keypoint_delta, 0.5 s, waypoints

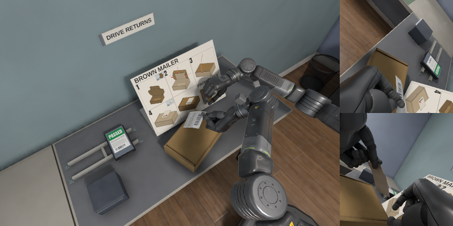R 111 698 528, -52 76 -39, -72 -64 -27, 5, tips 15 32 124, 15 61 125, 6 43 74, -10 40 66, -22 39 60. L 75 637 413, -72 39 58, 30 -58 76, 0, tips 7 -50 121, 19 -36 120, 6 -44 74, -10 -40 66, -21 -39 59. Base. Camera 1644, -7 82 56, 100 8 0

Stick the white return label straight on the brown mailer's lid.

R500500500503503501497497499t500500500i500501500m500500500r499500500l500500501 L501532487518506513509498512t507509503i497486505m500500500r500500500l500500500 B500500500
